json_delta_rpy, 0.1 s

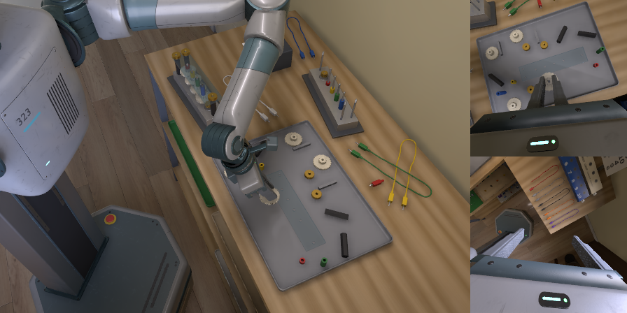R 332 -503 1227, 0 0 -100, 0 -100 0, 128. L 560 112 868, 37 20 -91, 49 -87 0, 18. Base. Camera 643 -458 1789, -17 57 -80, 97 26 -2

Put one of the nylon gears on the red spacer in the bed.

{"left": {"position": {"x": 4.7, "y": 23.4, "z": 5.1}, "grip": 0.00}}
